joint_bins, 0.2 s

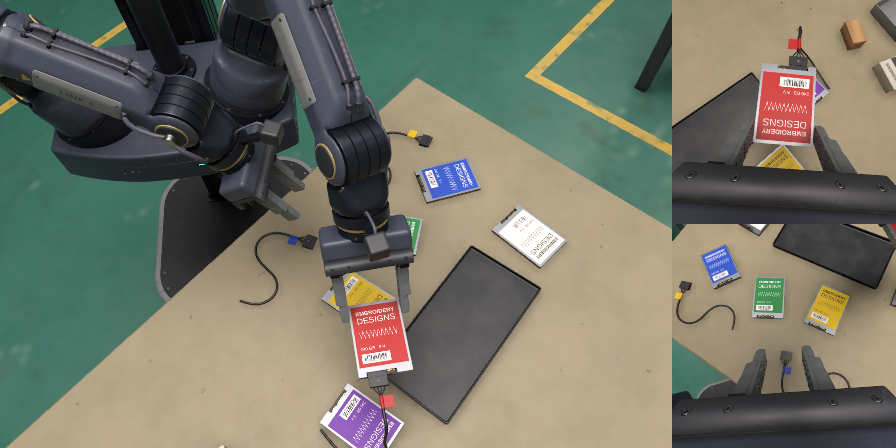R joints -34 48 24 95 -30 32 -6, 370 228 140, 11 50 -86, 98 -22 0, 41. L joints -23 27 -44 99 16 26 -27, 561 327 147, 51 2 -86, 4 -100 0, 69. Torso joints 445. Camera 859 309 878, -51 -2 -86, 10 99 -8

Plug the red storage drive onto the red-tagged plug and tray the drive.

98 136 88 141 117 93 174 95 128 141 116 119 132 125 150 137 128
